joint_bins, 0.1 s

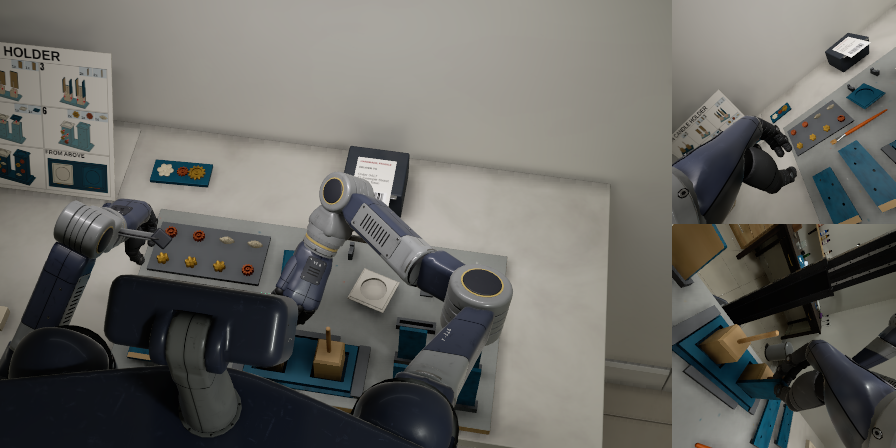R joints 10 72 -88 54 120 -96 -148, 429 24 139, -7 48 -88, -100 -4 6, 0, tips 15 38 124, 25 54 125, 6 53 125, -10 42 56, -20 38 54. L joints 64 42 -59 118 35 -96 19, 460 272 225, 0 -1 -100, -100 0 0, 22, tips 15 -28 125, 23 -65 125, 6 -65 125, -10 -40 67, -21 -39 60. Torso joints 638. Base. Camera -419 -241 1621, 57 12 -81, 18 -98 -2

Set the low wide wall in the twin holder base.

126 129 128 127 127 128 130 0 128 128 128 128 128 128 128 128 128 128 128 128 128 128 128 128 128 128 128 128 128 128 58 128 128 128 128 128 128 128 128 128 128 128 128 128 128 128 128 128 128 128
